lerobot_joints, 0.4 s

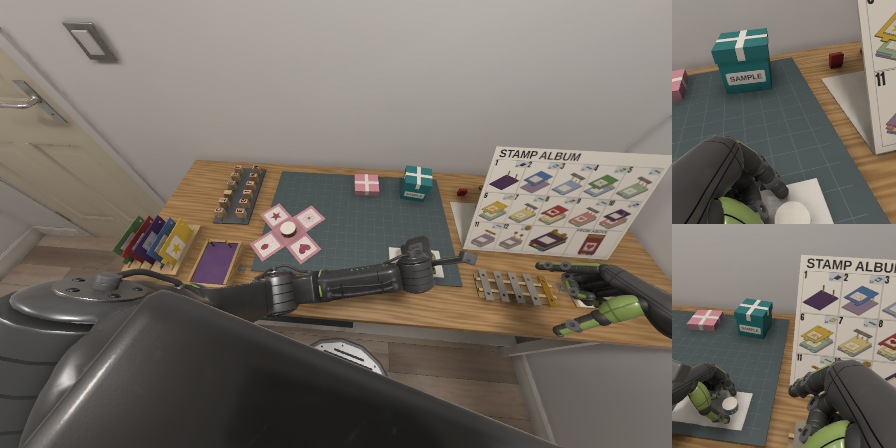R joints -26 53 39 131 89 -72 24, 332 -301 215, -5 57 -82, 100 8 0, 72, tips 15 -12 123, 16 105 124, 6 44 75, -10 40 66, -21 39 59. L joints 27 -1 -64 92 -13 -76 99, 445 -139 28, 18 -47 -86, -94 -34 0, 29, tips 15 -16 124, 15 -76 125, 6 -44 74, -10 -40 66, -21 -39 59. Torso joints 457. Base. Head 19 55. Camera 90 20 615, 54 19 -82, 33 -95 0
{"right_j1.pos": -25.5, "right_j2.pos": 53.0, "right_j3.pos": 39.2, "right_j4.pos": 130.6, "right_j5.pos": 89.0, "right_j6.pos": -72.1, "right_j7.pos": 23.9, "right_grip.pos": 75, "right_thumb_x.pos": 15.1, "right_thumb_y.pos": -12.3, "right_thumb_z.pos": 123.0, "right_index_x.pos": 15.6, "right_index_y.pos": 105.5, "right_index_z.pos": 123.8, "right_middle_x.pos": 6.1, "right_middle_y.pos": 43.8, "right_middle_z.pos": 74.7, "right_ring_x.pos": -10.1, "right_ring_y.pos": 39.7, "right_ring_z.pos": 66.2, "right_little_x.pos": -21.1, "right_little_y.pos": 38.7, "right_little_z.pos": 59.2, "left_j1.pos": 27.1, "left_j2.pos": -1.0, "left_j3.pos": -64.4, "left_j4.pos": 91.9, "left_j5.pos": -13.0, "left_j6.pos": -75.7, "left_j7.pos": 98.5, "left_grip.pos": 30, "left_thumb_x.pos": 15.3, "left_thumb_y.pos": -15.8, "left_thumb_z.pos": 124.3, "left_index_x.pos": 15.0, "left_index_y.pos": -76.3, "left_index_z.pos": 125.2, "left_middle_x.pos": 6.0, "left_middle_y.pos": -43.7, "left_middle_z.pos": 74.2, "left_ring_x.pos": -9.7, "left_ring_y.pos": -40.3, "left_ring_z.pos": 65.6, "left_little_x.pos": -21.4, "left_little_y.pos": -38.8, "left_little_z.pos": 59.4, "t1.pos": 456.8, "forward.pos": 0.0, "left.pos": 0.0, "turn_left.pos": 0.0, "pan.pos": 19.1, "tilt.pos": 55.0}

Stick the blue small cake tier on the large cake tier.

{"right_j1.pos": -25.5, "right_j2.pos": 53.0, "right_j3.pos": 39.2, "right_j4.pos": 130.6, "right_j5.pos": 89.1, "right_j6.pos": -72.1, "right_j7.pos": 23.9, "right_grip.pos": 74, "right_thumb_x.pos": 14.9, "right_thumb_y.pos": -12.0, "right_thumb_z.pos": 123.1, "right_index_x.pos": 15.7, "right_index_y.pos": 105.6, "right_index_z.pos": 124.2, "right_middle_x.pos": 6.0, "right_middle_y.pos": 44.0, "right_middle_z.pos": 74.7, "right_ring_x.pos": -10.2, "right_ring_y.pos": 40.1, "right_ring_z.pos": 65.7, "right_little_x.pos": -20.8, "right_little_y.pos": 38.7, "right_little_z.pos": 59.3, "left_j1.pos": 27.1, "left_j2.pos": -0.9, "left_j3.pos": -64.3, "left_j4.pos": 91.9, "left_j5.pos": -12.9, "left_j6.pos": -75.7, "left_j7.pos": 98.4, "left_grip.pos": 27, "left_thumb_x.pos": 14.8, "left_thumb_y.pos": -17.2, "left_thumb_z.pos": 124.3, "left_index_x.pos": 15.0, "left_index_y.pos": -76.0, "left_index_z.pos": 125.2, "left_middle_x.pos": 6.1, "left_middle_y.pos": -43.7, "left_middle_z.pos": 74.6, "left_ring_x.pos": -9.7, "left_ring_y.pos": -40.3, "left_ring_z.pos": 66.2, "left_little_x.pos": -21.5, "left_little_y.pos": -39.1, "left_little_z.pos": 59.9, "t1.pos": 456.7, "forward.pos": 0.0, "left.pos": 0.0, "turn_left.pos": 0.0, "pan.pos": 19.0, "tilt.pos": 55.0}
